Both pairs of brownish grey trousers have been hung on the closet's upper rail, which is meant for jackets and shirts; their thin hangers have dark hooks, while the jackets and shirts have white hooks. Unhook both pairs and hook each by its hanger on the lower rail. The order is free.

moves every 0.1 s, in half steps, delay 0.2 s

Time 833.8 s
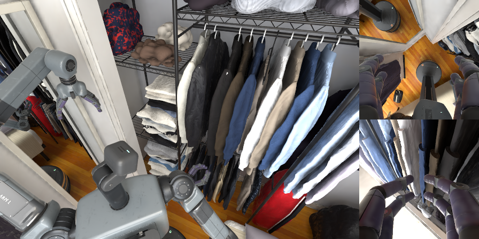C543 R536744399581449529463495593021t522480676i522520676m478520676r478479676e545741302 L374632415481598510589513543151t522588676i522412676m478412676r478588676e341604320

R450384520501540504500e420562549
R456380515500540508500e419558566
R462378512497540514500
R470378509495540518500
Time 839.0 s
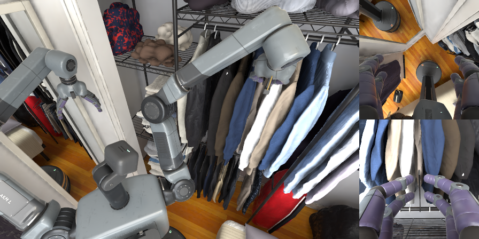C543 R585580400532564569409500542021t522480676i522520676m478520676r478479676e480598377 L374632415481598510589513543151t522588676i522412676m478412676r478588676e341604320

R528524564496500501500
R531528570
R531528567499500501500
R527522554499500501500
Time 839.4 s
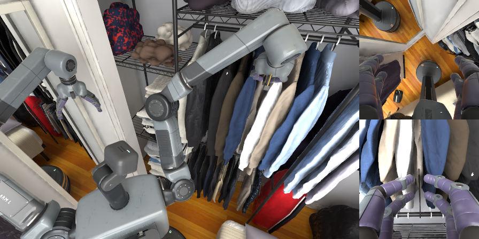C543 R591585412532566568409500542021t522480676i522520676m478520676r478479676e484601383 L375632415481598510589513543151t522588676i522412676m478412676r478588676e341604320

R520516541
R516516537500500500500e507506510
R516516537
R516516537
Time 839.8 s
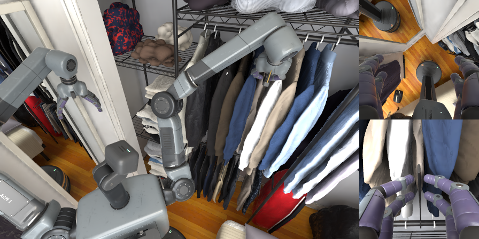C543 R596590423531567567409500542021t522480676i522520676m478520676r478479676e487603387 L375632415481598510589513543151t522588676i522412676m478412676r478588676e341604320

R518518539
R519520540499502501500i500502501
R516518537t500499500i500503501
R511512526499500499500
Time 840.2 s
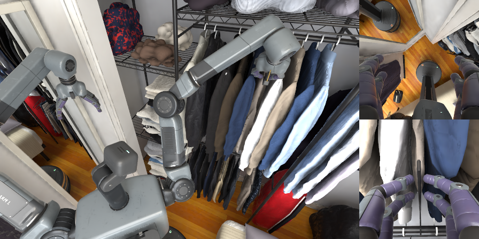C543 R600593430531568567409499542020t522480676i522519675m478520676r478480676e490604389 L374632415481598510589513543151t522588676i522412676m478412676r478588676e341604320

Rt500504500i500499501m500496500r500503500
Ri500496500m500495500r500504500
Ri500495500m500495500
R497498497t500505500i500495500m500495500r500504500
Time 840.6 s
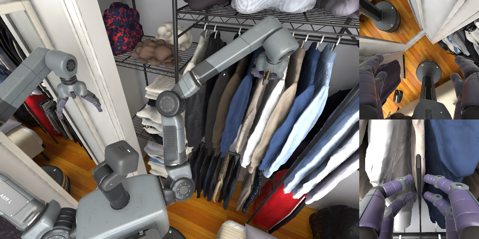C543 R601594434531569566409500542016t522483676i522518676m478518676r478482676e491605391 L375632416481598510589513543151t522588676i522412676m478412676r478588676e341604320

Ri500495500m500495500r500504500
Rt500505500i500496500m500495500r500504500
Rt500505500i500495500m500495500r500504500
Rt500499500i500501500m500495500r500504500
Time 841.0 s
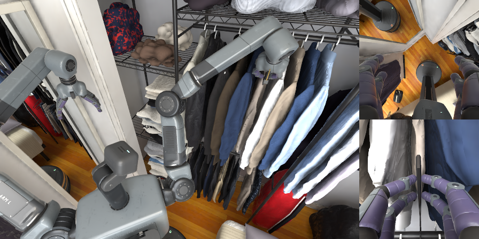C543 R601594433531568566409500542005t522487676i522512676m478512676r478486676e491605390 L374632415481598510589513543151t522588676i522412676m478412676r478588676e341604320

Rt500499500m500499500r500504500
Rt500502499i500498499m500498499r500501500
Rt500512496i500485494m500486493r500513494
Rt500520491i500473487m500473486r500524487
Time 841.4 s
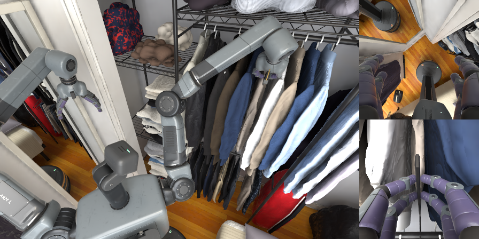C543 R601594433531568566409500542006t522487676i522512676m478511677r478488676e491605391 L375632415481598510589513543151t522588676i522412676m478412676r478588676e341604320

Rt500524488i500466481m500465480r500533481
hold
Rt500523488m500468481r500531482
hold
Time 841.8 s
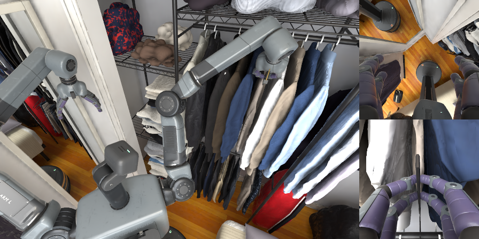C543 R601594433531569566409500542000t522491675i522509675m478509675r478491675e491605391 L375632415481598510589513543151t522588676i522412676m478412676r478588676e341604320

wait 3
R499498501
hold
hold
R499494501506500497500
R497490503510500496500
R500482506510500496500
R503476509510500496500
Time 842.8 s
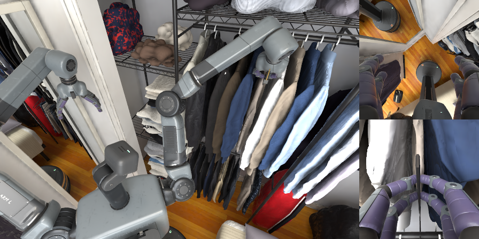C543 R601594434531567567409500542000t522491675i522509675m478509675r478491675e490605390 L375632415481598510589513543151t522588676i522412676m478412676r478588676e341604320

R505472511510502496500
R504470513
R505472514
R505476514503500497500
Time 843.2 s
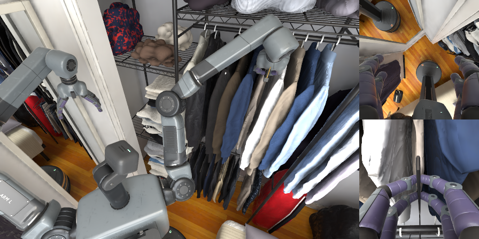C543 R602589436532564570409500543000t522491675i522509675m478509676r478491675e492604390 L375632416481598510589513543151t522588676i522412676m478412676r478588676e341604320

R504486510
hold
hold
hold
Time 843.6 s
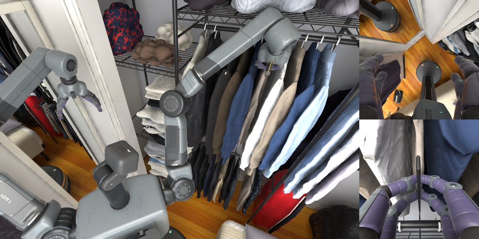C543 R603586439533565569410500543000t522491675i522509675m478509676r478491675e495604389 L375632415481598510589513543151t522588676i522412676m478412676r478588676e341604320

R497494497507500496500
hold
R500496503
R505500514504500499500
